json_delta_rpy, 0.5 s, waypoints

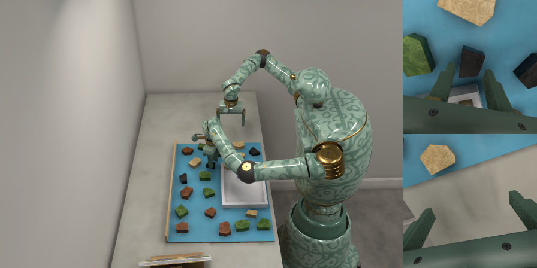R 447 -252 105, -1 0 -100, 100 -9 -1, 110. L 538 -36 41, 0 0 -100, -45 -89 0, 41. Base. Camera 518 1443 1379, 4 -78 -62, -100 -2 -4

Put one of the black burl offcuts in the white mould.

{"right": {"position": {"x": 0.4, "y": 0.1, "z": 0.6}, "rotation": {"roll": 0.1, "pitch": 0.0, "yaw": 0.6}}, "left": {"position": {"x": -0.3, "y": 0.0, "z": -8.3}, "rotation": {"roll": -0.1, "pitch": -0.2, "yaw": 0.2}}, "base": {"forward": 0.1, "left": 0.0, "turn_left": 0.0}}
